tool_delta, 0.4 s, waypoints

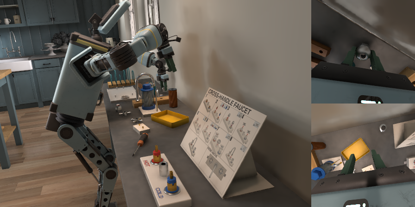R 71 254 1446, 30 95 0, 25 -8 -97, 48. L 31 529 2144, 8 100 5, 50 0 -87, 41. Base. Camera 570, -2 29 96, 100 7 0

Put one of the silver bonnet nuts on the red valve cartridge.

R500500500 L509499391500500500490 B500500500
